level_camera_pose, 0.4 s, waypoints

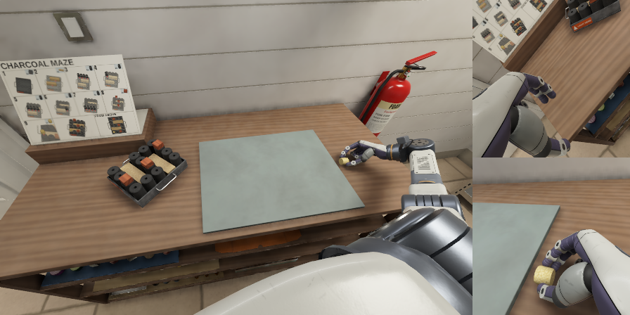R 458 584 513, -69 71 -13, -18 0 98, 24, tips 15 25 125, 24 64 126, 6 65 126, -10 40 66, -21 39 59. L -680 419 66, 0 100 0, -18 0 -98, 65, tips 15 -6 124, 24 -87 126, 7 -87 126, -10 -40 66, -21 -39 59. Base. Head -26 48. Camera 605, 0 74 67, 100 0 0
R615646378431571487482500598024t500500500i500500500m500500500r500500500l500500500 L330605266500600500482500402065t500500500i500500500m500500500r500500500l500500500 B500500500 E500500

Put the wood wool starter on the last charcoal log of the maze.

R614639378431571487482500598006t502522493i499488496m499488495r500500495l501500496 L330605266500600500482500402066t500501500i500499500m500499500l499500500
